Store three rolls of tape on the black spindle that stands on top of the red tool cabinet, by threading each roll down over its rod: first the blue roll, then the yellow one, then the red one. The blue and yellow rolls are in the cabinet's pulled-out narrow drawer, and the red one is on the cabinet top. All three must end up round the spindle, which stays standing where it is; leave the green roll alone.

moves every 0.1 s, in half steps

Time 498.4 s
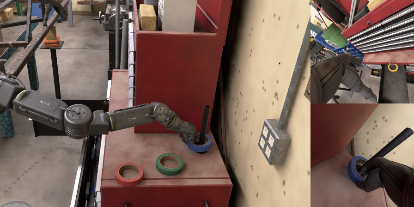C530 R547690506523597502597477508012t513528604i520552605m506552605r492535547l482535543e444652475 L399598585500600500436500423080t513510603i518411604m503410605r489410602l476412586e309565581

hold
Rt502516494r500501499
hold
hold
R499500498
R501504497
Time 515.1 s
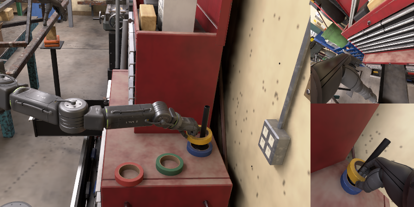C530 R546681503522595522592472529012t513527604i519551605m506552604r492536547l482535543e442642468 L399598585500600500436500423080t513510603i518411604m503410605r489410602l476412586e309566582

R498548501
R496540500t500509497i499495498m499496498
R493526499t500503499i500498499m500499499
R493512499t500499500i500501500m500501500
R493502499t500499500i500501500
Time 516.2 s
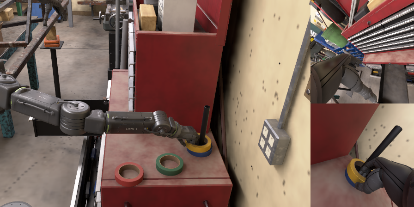C530 R546690502522595522592472529020t513523604i519555605m506556605r492536547l481535544e443645469 L399598585500600500436500423080t513510603i518411604m503410605r489410602l476412586e309566582

R493458499r500499504l501498505
R477440495t500495500i500504500m500504500r500499506l500499503
R448434485
R417444473500504500500r500499504l500500501
R391460459498510501500r500500502l500500501
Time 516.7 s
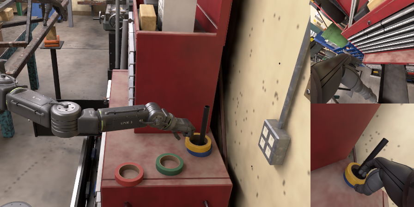C530 R540680501522595522592472528028t513519604i519559605m506559605r492534554l482534548e438641460 L399598585500600500436500423080t513510603i518411604m503410605r489410602l476412586e309566582

R378476448496520500500e413476383
R376490440494528501500l500500501e407482393
R376498436494534501500
R377502433492538502500
R378504430492540502500
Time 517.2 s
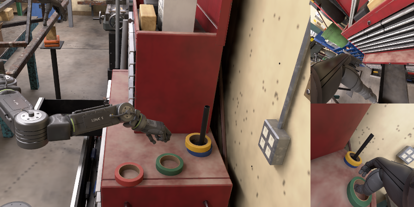C530 R514678487526596512596473509029t513518604i519560605m506560605r492534555l481534549e420636438 L399598585500600500436500423080t513510603i518411604m503410605r489410602l476412586e309566582

R378504427490540503500l501500501
R378506427492540502500e411490450
R379506429491542505500e412496455
R382508430491542505500l500499500
R386512433491542505500l500499500
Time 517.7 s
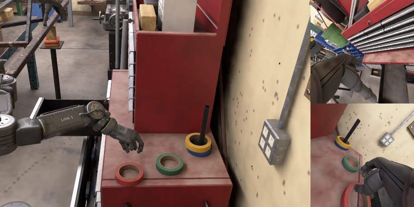C530 R490679472526596499595474483029t513518604i519560605m506560605r492534555l482533550e401635427 L399598585500600500436500423080t513510603i518411604m503410605r489410602l476412586e310566582

R403526444492534502500
R431542460495522503500
R460546476
R481532490
hold
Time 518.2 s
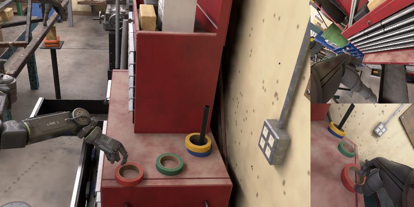C530 R479686465525597493592474472029t513518604i519560605m506560605r492534555l482533550e392634424 L399598584500600500436500423080t513510603i518411604m503410605r489410602l476412586e310565582

hold
hold
hold
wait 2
R499500498
R501500497
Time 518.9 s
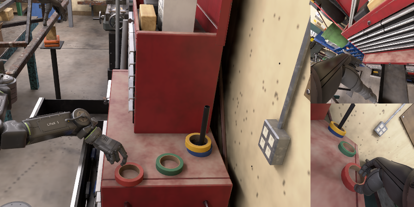C530 R479687465525597493592474472029t513518604i519560605m506560605r492534555l482533550e392634424 L399598584500600500436500423080t513510603i518411604m503410605r489410602l476412586e310565582

hold
hold
R498498501
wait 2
R502518504
R506536506t500502500i500498500m500498500
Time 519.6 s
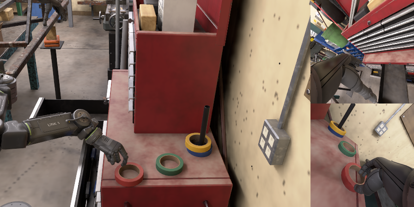C530 R480688465524597493592474472029t513518604i519560605m506560605r492534555l482533550e392634424 L399598585500600500436500423080t513510603i518411604m503410605r489410602l476412586e310565582

R506548506i500499500m499500500
R505546504t500508499i500497500m499497500r500500499l500500499
R499530503t500502500r500499500l500500501
Rt500505500i500497500l501500500
Rt501510498i500494499m500494499r500500498l500501498
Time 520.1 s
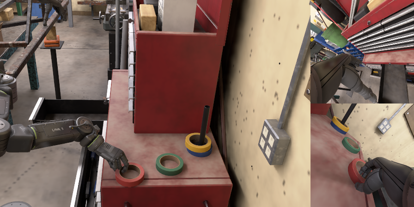C530 R481695466524597493593474472021t513523604i519556605m505557605r492533555l482533550e395636425 L399598585500600500436500423080t513510603i518411604m503410605r489410602l476412586e310565582

R497498499t501511497m500494498l501500498
Rt500498501i501500501m501497501r500500501l500500501
Rt500498501i500499500m500501501r500500502
Rt500506499i499496499m500498500r500501500l500500501
Rt501514495i499493497m500495497r500500497l500500498
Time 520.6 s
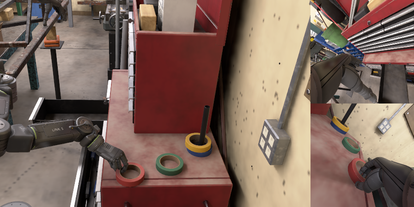C530 R481695466524597493593474472014t513527604i520554605m505553605r492534555l482533550e395636425 L399598585500600500436500423080t513510603i518411604m503410605r489410602l476412586e310565582

Rt501515495i499493498m500494497l501500498
Rt501515495i499491498m500492497r500500498l501500498
Rr500500498l501500498
Ri499491497r500500498
Rr500500498l500500498
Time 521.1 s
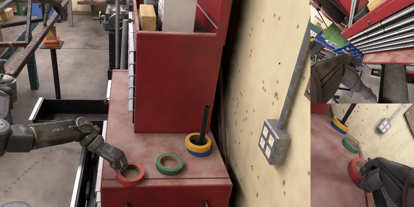C530 R481695466524597493593475472012t513528604i520552605m506552605r492534551l483533546e395636425 L399598585500600500436500423080t513510603i518411604m503410605r489410602l476412586e309565582

hold
Rt502515495r500500498l500500498
hold
R498482501
R498452501t503515495i499493498r500501499l500501499e490498499
R506420506
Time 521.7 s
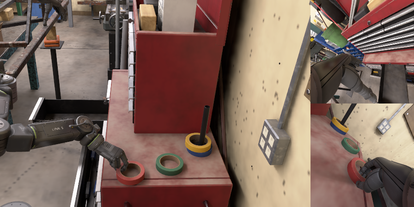C530 R481693466524597493592475472012t513528604i520552605m506552605r492534549l482533544e395635425 L399598585500600500436500423080t513510603i518411604m503410605r489410602l476412586e310566582

R518396513499494498500
R539386522499488498500
R561392533499480498500i499492497r499501499l500501499
R578402542501474497500
R588410548501472497500
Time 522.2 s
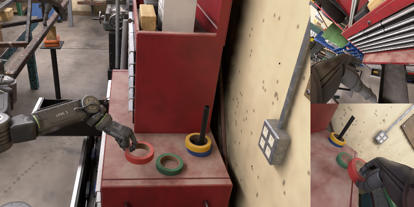C530 R490673470525597494595474480012t513528604i520553605m506552605r492535548l482535543e399633427 L399598584500600500436500423080t513510603i518411604m503410605r489410602l476412586e310566582

R590412549501472497500
R591412550501472497500
R589412550501472497500
R590412549500472496500
R590414549500470496500
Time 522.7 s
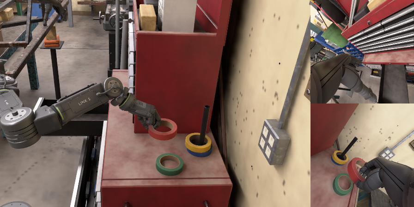C530 R507657480526597500597474498012t513528604i520553605m506552605r491535547l482535543e415633435 L399598585500600500436500423080t513510603i518411604m503410605r489410602l476412586e310566582

R591416550500470496500
R595424553500470496500
R600434557500472496500
R603450562500472496500e592508623
R602466565500472496500e589496634
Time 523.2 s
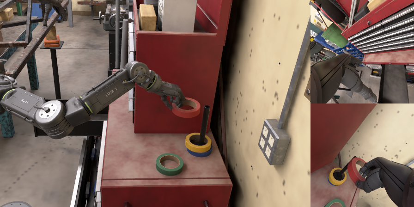C530 R529640492526596506594473520012t513528604i520552605m506552605r491535547l482535543e434636454 L399598585500600500436500423080t513510603i518411604m503410605r489410602l476412586e309566582

R591480562500476496500e570484628
R573490551498480496500
R547496536498488496500
R524498519
hold
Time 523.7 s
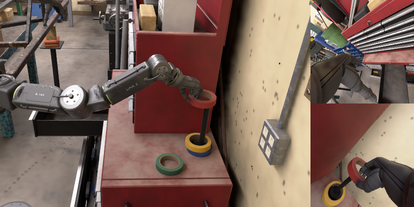C530 R544638502526596510590472532012t513528604i520552605m506552605r491535547l482535543e445633475 L399598585500600500436500423080t513510603i518411604m503410605r489410602l476412586e309566582

R500498500499500498500
hold
hold
hold
R496496500
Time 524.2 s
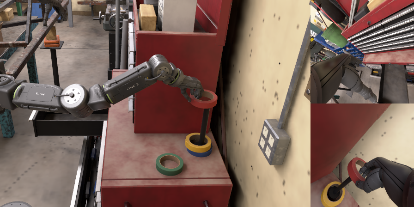C530 R544639502527596510590472532012t513528604i520552605m506552605r491535547l482535543e445632476 L399598585500600500436500423080t513510603i518411604m503410605r489410602l476412586e309566582

hold
R493494499
hold
R493496499
hold
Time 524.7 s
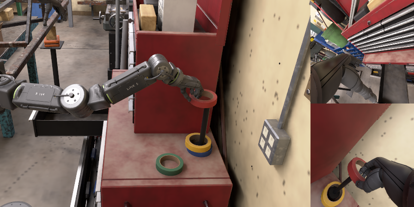C530 R544638502527596509590472532012t513528604i520552605m506552605r491535547l482535543e445632475 L399598585500600500436500423080t513510603i518411604m503410605r489410602l476412586e309566582

hold
hold
R486526496
R480560493
R479598491
R485620494
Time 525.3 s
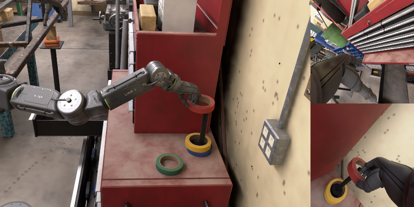C530 R542646501527596509590472532012t513528604i520552605m506552605r491535547l482535543e443637469 L399598585500600500436500423080t513510603i518411604m503410605r489410602l476412586e309566582

R492626498
R499624503
R505614504t502517494i499494499r500501499
R510602506i499495499m499495498
R512582505
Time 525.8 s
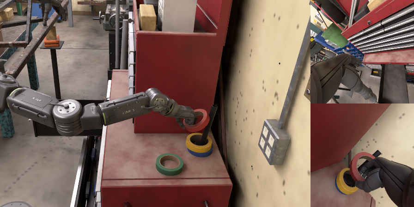C530 R542669501527596509590471532012t515527604i520552605m506552604r491536547l482535543e440642464 L399598585500600500436500423080t513510603i518411604m503410605r489410602l476412586e309566582

R505564502
R499552503
R496544500t500513496i499495499m500496499
R496530500t500504499i500498500m500498500
R495516498t500499500i500501500m500501500
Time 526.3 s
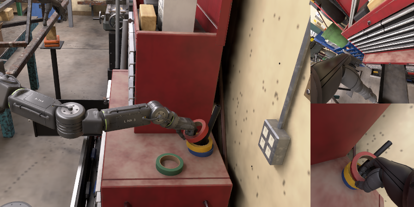C530 R544682502527596510590471532013t514526604i520552605m505552604r491536547l482535543e441645465 L399598585500600500436500423080t513510603i518411604m503410605r489410602l476412586e309566582

Rt500499500
Rt500499500i500503500m500503500
hold
Rt500501499
R496496500i500501500
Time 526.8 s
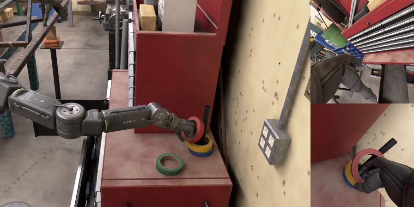C530 R544683502527596510590472532021t514521605i520556605m505555604r491536547l482535543e441645465 L399598585500600500436500423080t513510603i518411604m503410605r489410602l476412586e309566582

Rt501503499
Rt501503499
R495482498t501503499
R495460498t501504499
R481442494
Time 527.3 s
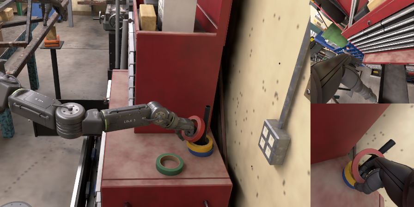C530 R544681502527596509590472532021t515522604i520556605m505555604r491536547l482535543e440644464 L399598585500600500436500423080t513510603i518411604m503410605r489410602l476412586e309566582

R459438488t500502500m500501500
R431442478t499495500i500507500m500507500r500499503l500500502
R406450469t498486500i500513500m500513501l500499503
R393456463t497478500i500518500m500518501r500498506l500498505e428444405
R389462463t498477499i500518500m500519500r500499503e423452412
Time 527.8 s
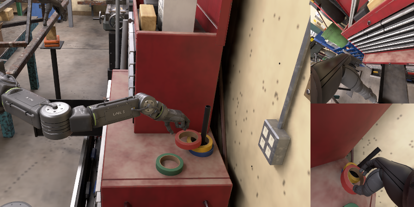C530 R533671498528596509590471532037t514515604i520565605m505564605r492535549l482534545e432636450 L399598585500600500436500423080t513510603i518411604m503410605r489410602l476412586e309566582

R403468469t499485500m500514500l500500503e430460431
R420476475t500494500r500500502l501500501
R446484484l501500501
Rl501500501
Rr500500502l500500501
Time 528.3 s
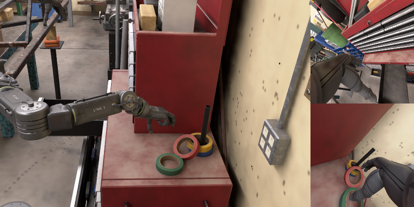C530 R517666492527596509590471532071t513497604i520580605m505581605r492534554l482533549e421629440 L399598585500600500436500423080t513510603i518411604m503410605r489410602l476412586e309566582

Rl500500501
hold
Rr500500501
R497498499502502499500t500504500i500497500m500497500
R500504500507508496500t500509500i500491500m500491500
R505512502512516493500t500512500i500488500m500488500
